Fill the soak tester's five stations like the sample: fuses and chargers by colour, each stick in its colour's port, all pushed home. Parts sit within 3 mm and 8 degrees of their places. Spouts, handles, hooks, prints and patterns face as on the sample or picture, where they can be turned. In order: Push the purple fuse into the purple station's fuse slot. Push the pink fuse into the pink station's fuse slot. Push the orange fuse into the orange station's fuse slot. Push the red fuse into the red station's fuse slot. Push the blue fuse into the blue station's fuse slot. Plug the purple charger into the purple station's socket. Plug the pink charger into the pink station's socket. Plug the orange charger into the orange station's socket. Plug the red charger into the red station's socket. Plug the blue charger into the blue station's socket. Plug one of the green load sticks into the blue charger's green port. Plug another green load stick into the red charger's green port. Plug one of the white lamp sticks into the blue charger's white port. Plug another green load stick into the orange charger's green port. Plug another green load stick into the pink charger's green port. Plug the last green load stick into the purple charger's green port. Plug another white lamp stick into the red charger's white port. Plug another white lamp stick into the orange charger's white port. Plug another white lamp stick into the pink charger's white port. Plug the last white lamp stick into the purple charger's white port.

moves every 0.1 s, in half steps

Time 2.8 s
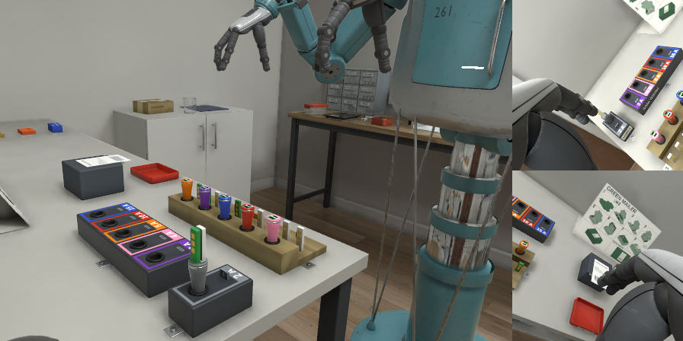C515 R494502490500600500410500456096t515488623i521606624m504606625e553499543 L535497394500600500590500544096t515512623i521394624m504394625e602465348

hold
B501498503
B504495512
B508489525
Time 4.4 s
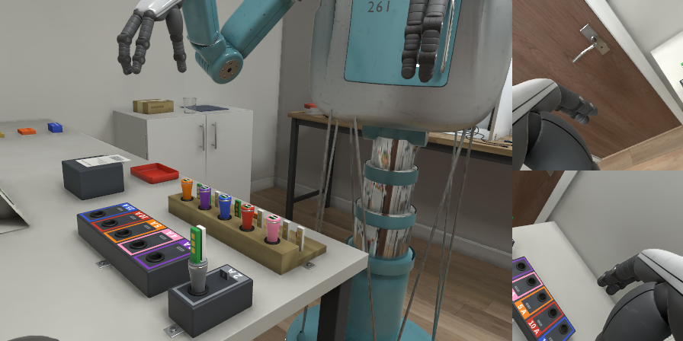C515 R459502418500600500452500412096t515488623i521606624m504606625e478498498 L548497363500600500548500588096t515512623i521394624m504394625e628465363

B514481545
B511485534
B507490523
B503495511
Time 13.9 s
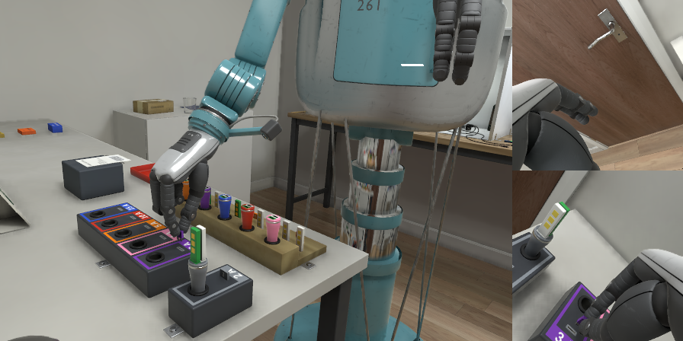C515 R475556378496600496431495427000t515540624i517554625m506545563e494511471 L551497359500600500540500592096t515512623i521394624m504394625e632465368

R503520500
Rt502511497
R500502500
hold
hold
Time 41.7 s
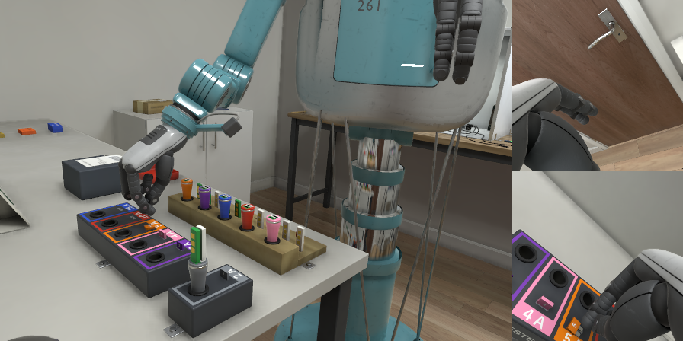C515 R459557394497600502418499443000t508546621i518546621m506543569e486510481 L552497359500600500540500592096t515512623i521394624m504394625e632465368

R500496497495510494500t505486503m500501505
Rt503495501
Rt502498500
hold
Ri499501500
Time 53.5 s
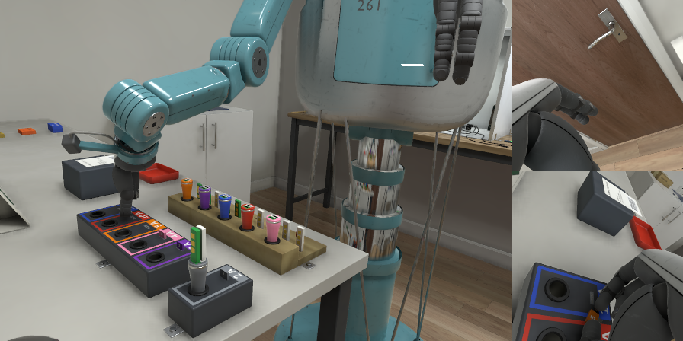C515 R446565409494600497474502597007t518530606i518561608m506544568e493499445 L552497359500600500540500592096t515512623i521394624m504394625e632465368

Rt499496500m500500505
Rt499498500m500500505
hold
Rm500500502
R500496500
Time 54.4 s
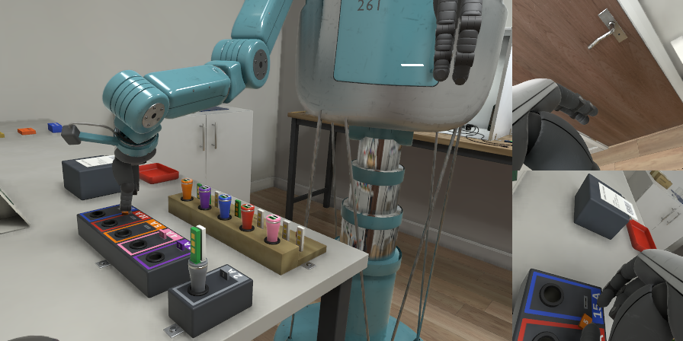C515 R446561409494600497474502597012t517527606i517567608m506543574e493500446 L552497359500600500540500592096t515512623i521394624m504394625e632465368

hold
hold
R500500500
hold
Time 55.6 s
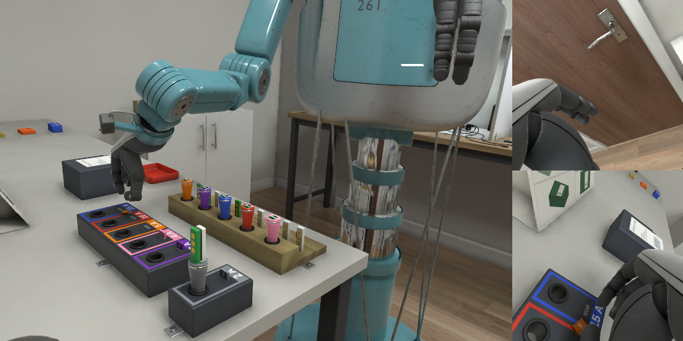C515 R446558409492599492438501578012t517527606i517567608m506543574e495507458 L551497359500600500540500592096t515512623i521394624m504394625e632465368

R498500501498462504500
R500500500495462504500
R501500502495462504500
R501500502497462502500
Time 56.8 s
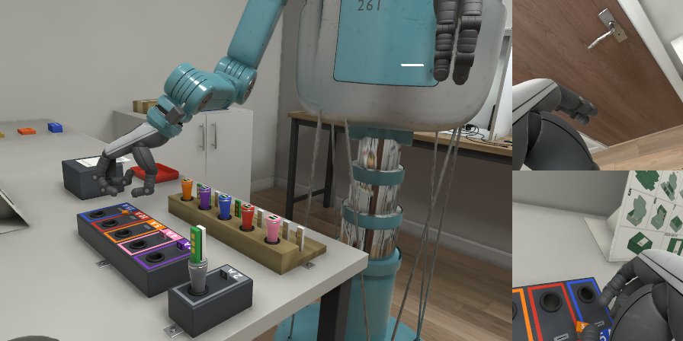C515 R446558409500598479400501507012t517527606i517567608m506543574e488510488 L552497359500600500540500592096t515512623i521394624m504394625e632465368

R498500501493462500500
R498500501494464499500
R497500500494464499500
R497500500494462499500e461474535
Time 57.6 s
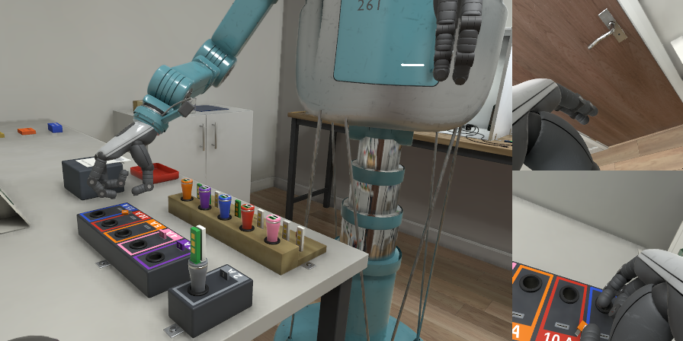C515 R445558409514596476412501453012t517527606i517567608m506543574e474501503 L552497359500600500540500592096t515512623i521394624m504394625e632465368

R497500500495462496500
R497498500495462496500
R497500500495462496500
R498500497495462496500
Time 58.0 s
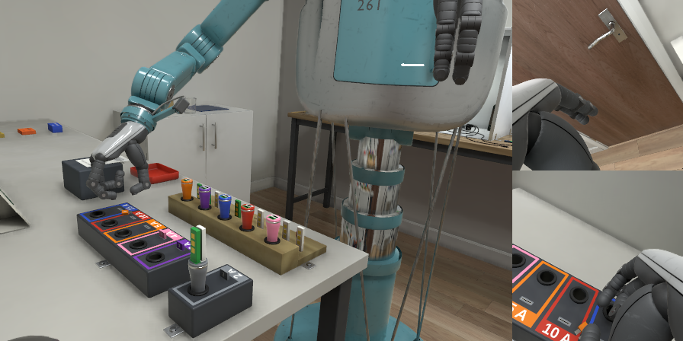C515 R445558408522595477428501431012t517527606i517567608m506543574e465493506 L552497359500600500540500592096t515512623i521394624m504394625e632465368

R499500498496462495500
R499500498496464495500
R497500500496464495500
R497500500499462496500
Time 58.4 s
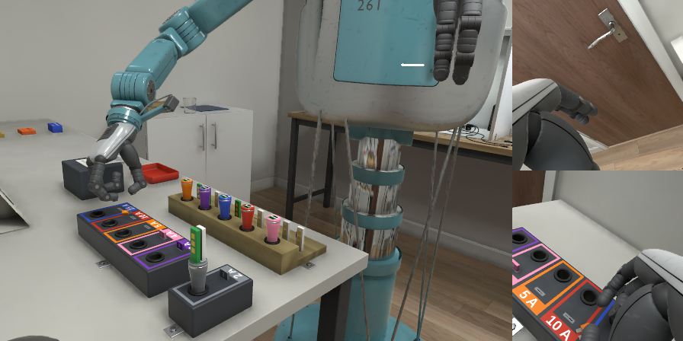C515 R445558408531594482449500414012t517527606i517567608m506543574e456483503 L552497359500600500540500592096t515512623i521394624m504394625e632465368

R496500501499462496500
R496500498498464494500
R498500497498462494500
R502498496498460494500
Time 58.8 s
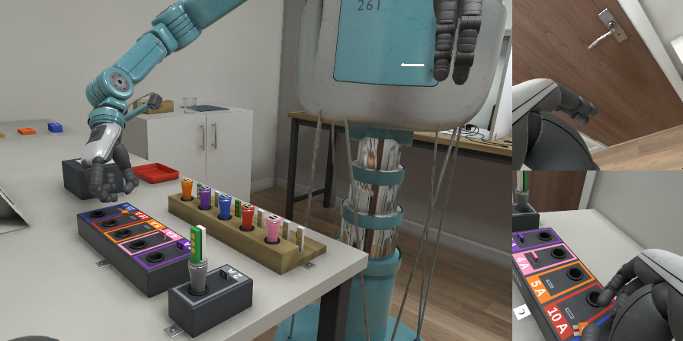C515 R445558408537592491474501404012t517527606i517567608m506543574e453481497 L552497359500600500540500592096t515512623i521394624m504394625e632465368

R502500496496460495500
R500500497498462494500
R500500497499462496500
R499500496499462496500
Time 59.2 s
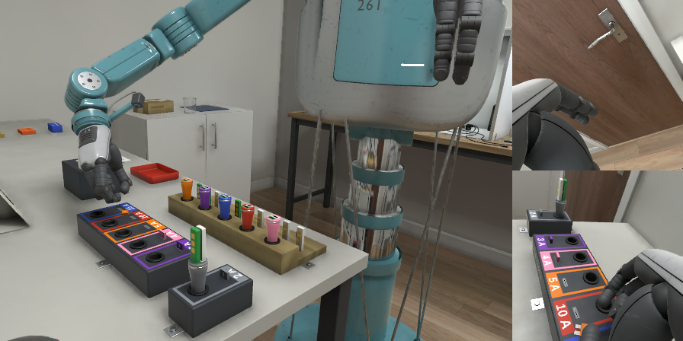C515 R445558408542591501501500400012t517527606i517567608m506543574e455485488 L552497359500600500540500592096t515512623i521394624m504394625e632465368

R499500496501462494500
R500500497502462496500
R500500497502464496500
R499502498500476497500
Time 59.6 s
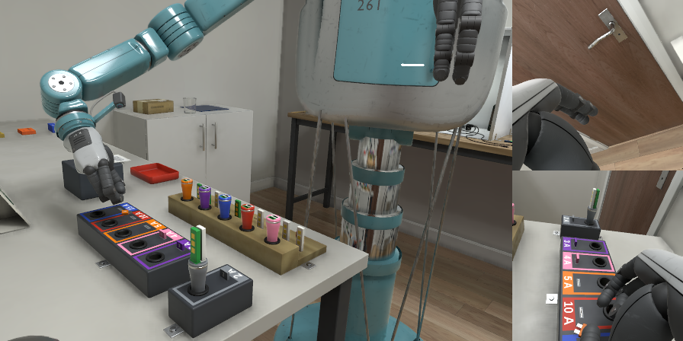C515 R445558408544589512527500404012t517527606i517567608m506543574e457485473 L552497359500600500540500592096t515512623i521394624m504394625e632465368

R500504500
hold
hold
hold
hold
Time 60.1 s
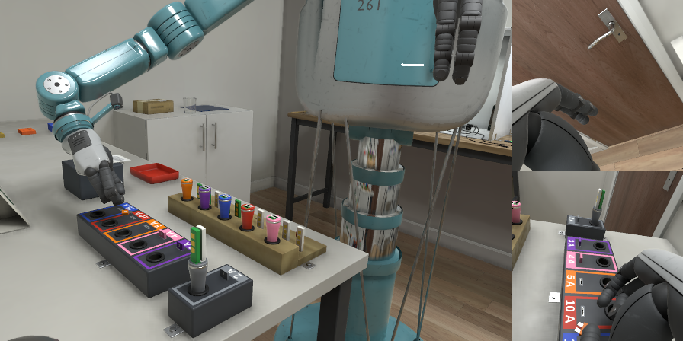C515 R445559408543589513529500404012t517527606i517567608m506543574e458485469 L552497359500600500540500592096t515512623i521394624m504394625e632465368

R500508500
R500516500
R500520497
R499518498
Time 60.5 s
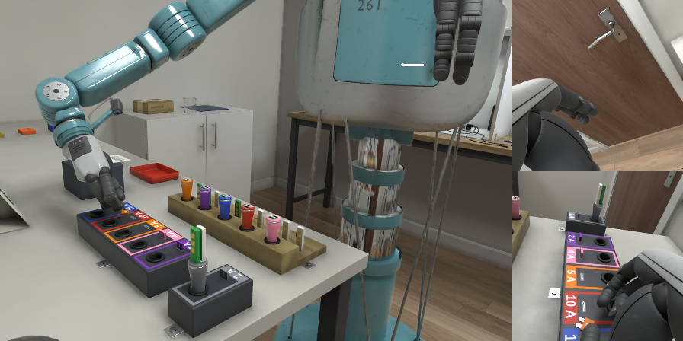C515 R445562408544589513528500404012t517527606i517567608m506543574e459485466 L552497359500600500540500592096t515512623i521394624m504394625e632465368

R500518500
R500516500
R500514500
R500510500
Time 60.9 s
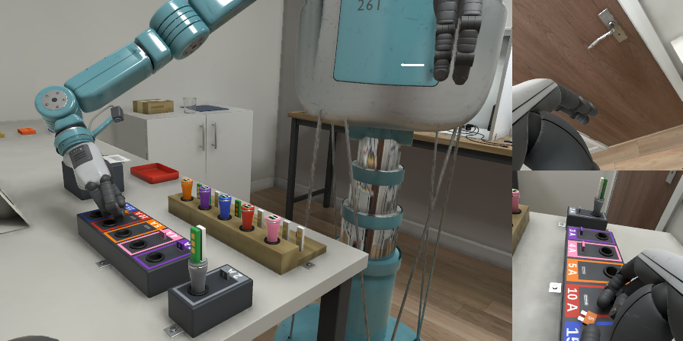C515 R445565408544589513528500404012t517527606i517567608m506543574e462484458 L552497359500600500540500592096t515512623i521394624m504394625e632465368

R500504500
hold
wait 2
R500502500
R501506502
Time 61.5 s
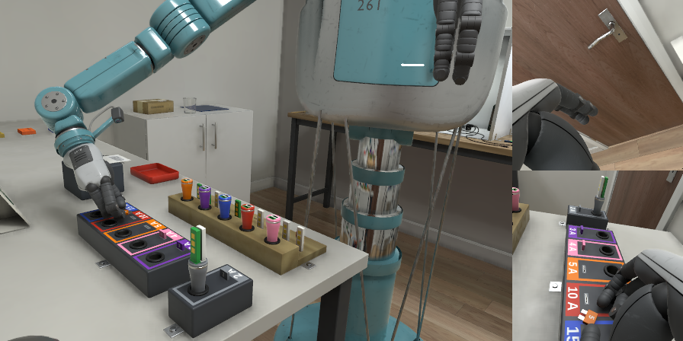C515 R445565408543589513528500404012t517527606i517567608m506543574e462484456 L552497359500600500540500592096t515512623i521394624m504394625e632465368

hold
hold
Rt500503500i500497500
Rt501505500i501495500
hold
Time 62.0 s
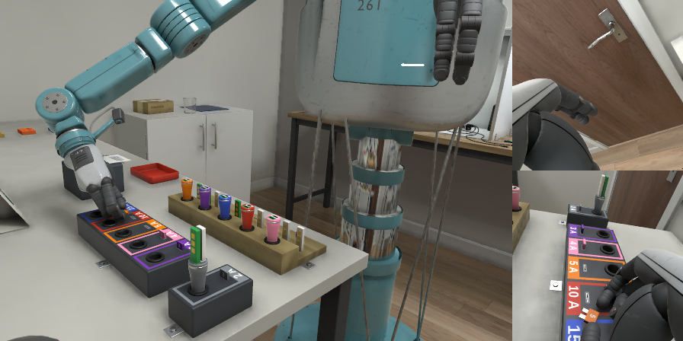C515 R445566408543589513528500404009t518530606i518564608m506543574e463484455 L552497359500600500540500592096t515512623i521394624m504394625e632465368

Rt500503500i501495500
Ri500495500
Ri500495500
Rt500502500i501495500
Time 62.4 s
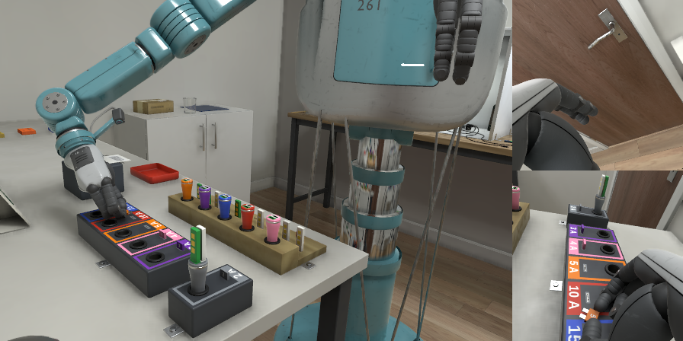C515 R445566408543589513528500404003t518533606i518559608m506543574e463484455 L552497359500600500540500592096t515512623i521394624m504394625e632465368

Rt500499500i500499500
Rt500502498i500498498m500500498
Rm500500497
Rt500504499i500497499m500500497
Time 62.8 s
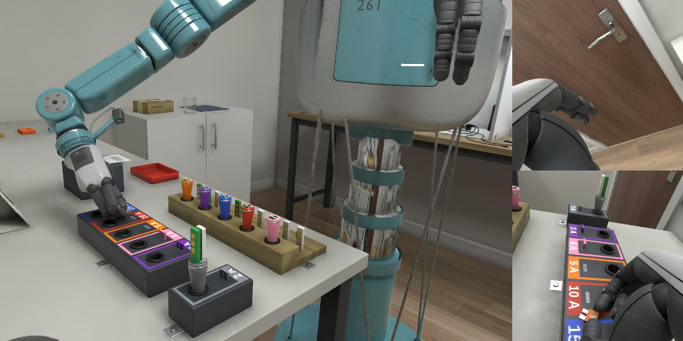C515 R445566408543589513528500404003t518533606i518559608m506543572e463484455 L552497359500600500540500592096t515512623i521394624m504394625e632465368

R499498498t500502499m500500497
R499494498m500500497e493504517
R499490498e485510541
R498484501e483512552
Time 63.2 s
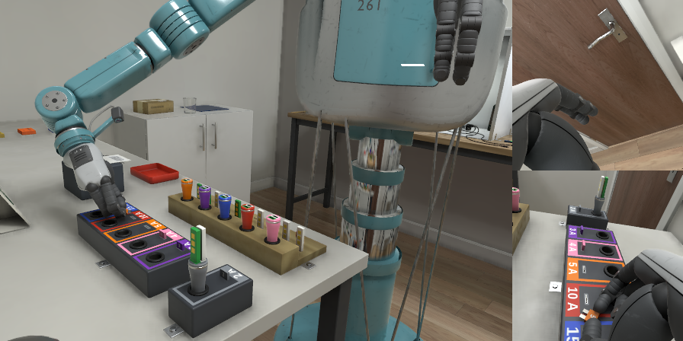C515 R445565408543589513529500404003t518533606i518559609m507543569e461485459 L552497359500600500540500592096t515512623i521394624m504394625e632465368

R500480500e486508545
R500480500e489502535
R500488500
hold
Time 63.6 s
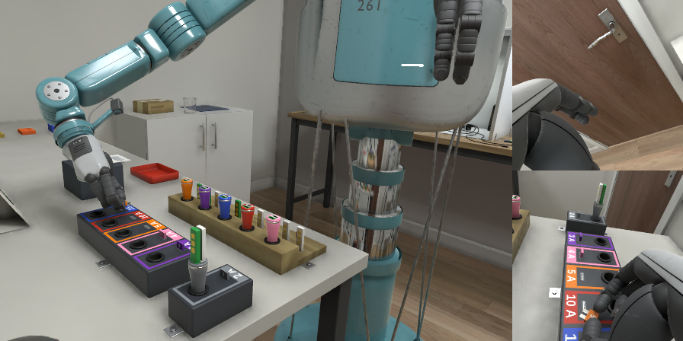C515 R445561408543589513529500404003t518533606i518559609m507543569e459485466 L552497359500600500540500592096t515512623i521394624m504394625e632465368

hold
R502482499
R502464499
R498454501
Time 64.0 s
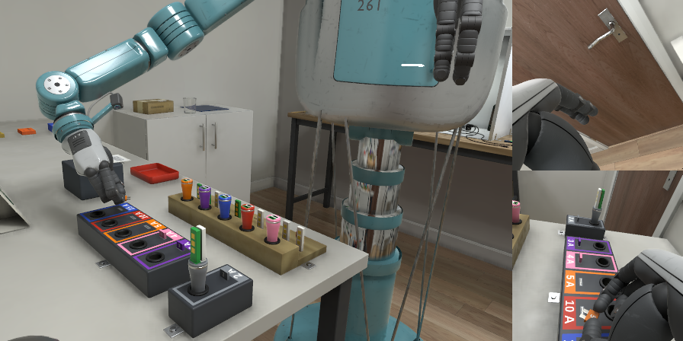C515 R445557408543589513528500404003t518533606i518559609m507543569e457485470 L552497359500600500540500592096t515512623i521394624m504394625e632465368

R501454502
R501456502
R503460500501500502500
R520474500499494513500
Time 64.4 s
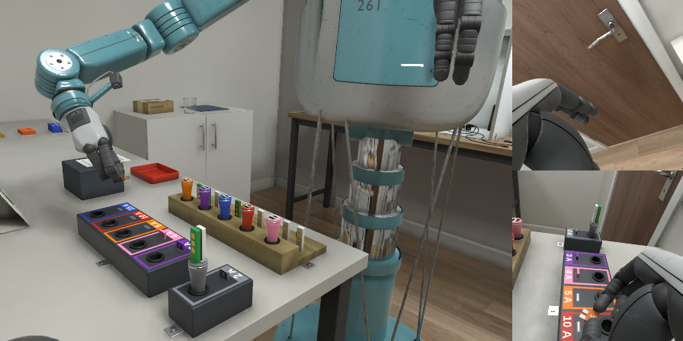C515 R445548408543589513528501404003t518533606i518559609m507543569e454482478 L552497359500600500540500592096t515512623i521394624m504394625e632465368

R541488502498486524500
R554498503497484530500
R554498503495484531500
R555498504494482532500
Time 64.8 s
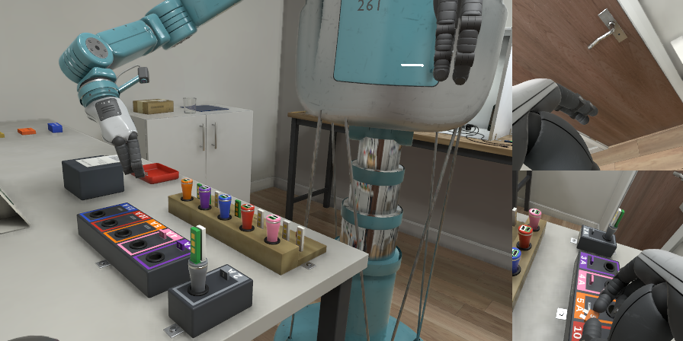C515 R454547408523596515537505407003t518533606i518559609m507543569e451480488 L552497359500600500540500592096t515512623i521394624m504394625e632465368

R555500504494482532500
R555500504492482530500
R555500504491484529500
R555500504490484530500
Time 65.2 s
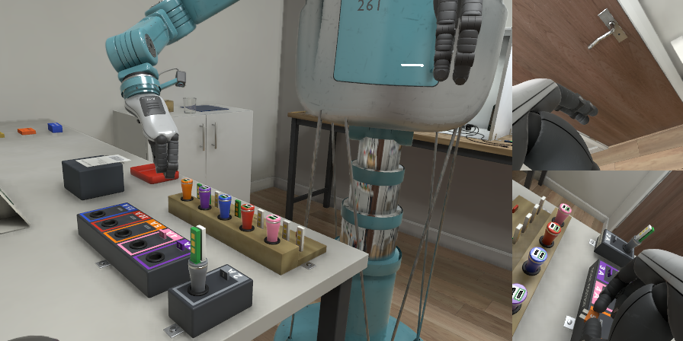C515 R464547409498599511547510412003t518533606i518559609m507543569e450477493 L552497359500600500540500592096t515512623i521394624m504394625e632465368

R555500504490482530500
R554500506490482530500
R552502507487484529500
R552502507487484529500
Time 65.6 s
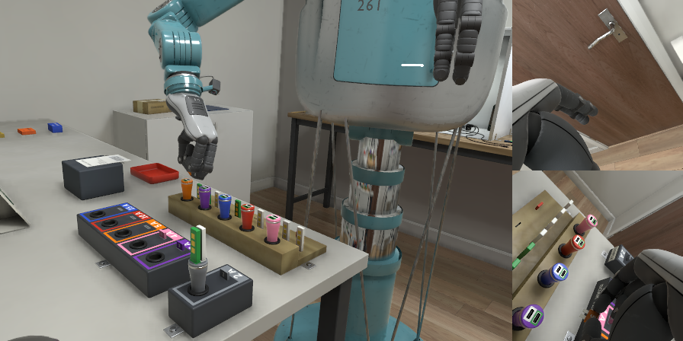C515 R475547410476597501555514418003t518533606i518559609m507543569e452479495 L552497359500600500540500592096t515512623i521394624m504394625e632465368

R552502507486482528500
R554502506484482529500
R551502505484484529500e522530506
R551502505483484527500e525532507
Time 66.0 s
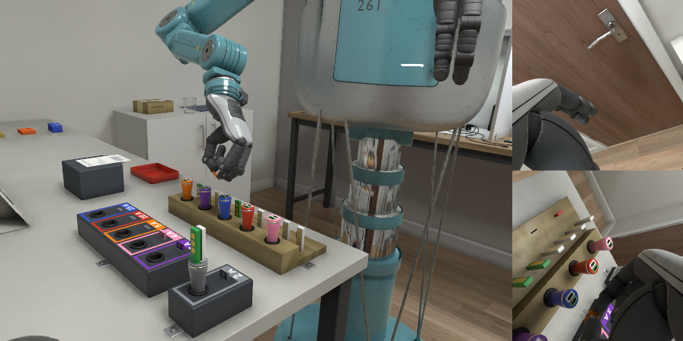C515 R485547411457589487561518423003t518533606i518559609m507543569e456485496 L552497359500600500540500592096t515512623i521394624m504394625e632465368

R551502505480484527500e528534512
R550502508480484527500
R550502508480484527500
R549504506479484525500
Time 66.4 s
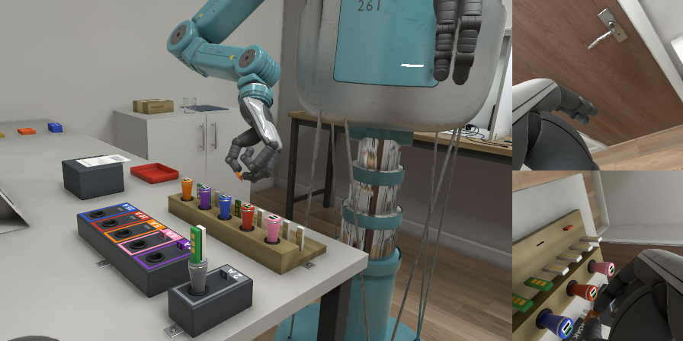C515 R495547412444577469566519428003t518533606i518559609m507543569e462492499 L552497359500600500540500592096t515512623i521394624m504394625e632465368

R551504505478482524500
R550504508478482524500
R549504509476484522500
R549504506474484522500
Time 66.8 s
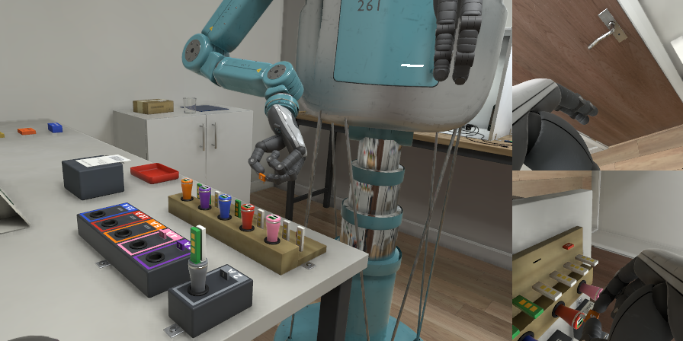C515 R506547413437560451572520433003t518533606i518559609m507543569e471498504 L552497359500600500540500592096t515512623i521394624m504394625e632465368

R546508506475484520500
R530528503485490513500
R511552502
R500564500
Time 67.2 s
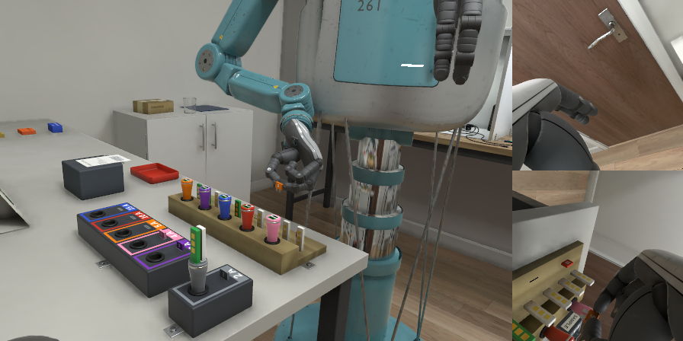C515 R512553413436548440574519436003t518533606i518559609m507543569e478502507 L552497359500600500540500592096t515512623i521394624m504394625e632465368

R498562501
R498554501
R500544500e511508492
R499532498
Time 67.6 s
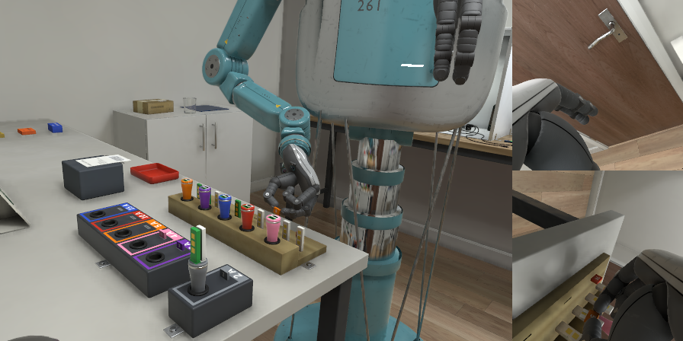C515 R512564413436548440574519436003t518533606i518559609m507543569e482505507 L552497359500600500540500592096t515512623i521394624m504394625e632465368

R499522498
R500512500
hold
hold
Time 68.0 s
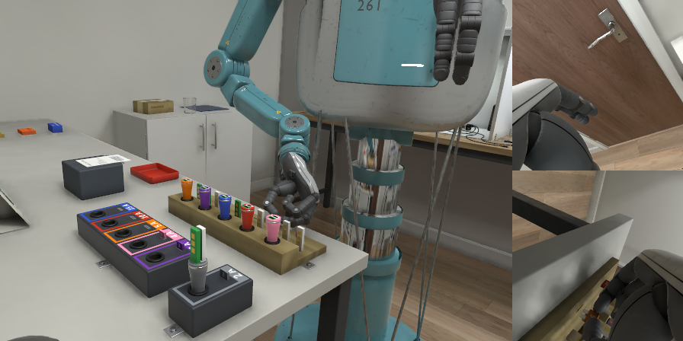C515 R512567413436548440574519436003t518533606i518559609m507543569e483505506 L552497359500600500540500592096t515512623i521394624m504394625e632465368

R500504497
R502508496
R502506496
hold
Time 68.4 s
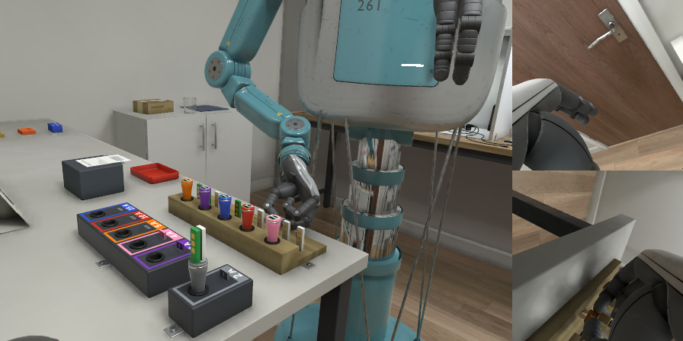C515 R512568412436548440574519436003t518533606i518559609m507543569e483506505 L552497359500600500540500592096t515512623i521394624m504394625e632465368

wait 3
R500500497
hold
R500502500
R500502500
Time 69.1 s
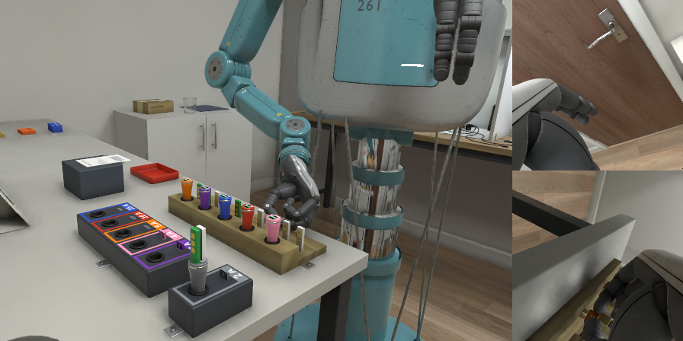C515 R512569412436548440574519436003t518533606i518559609m507543569e483506505 L552497359500600500540500592096t515512623i521394624m504394625e632465368

R502502499
R502502499
hold
R500502500
hold
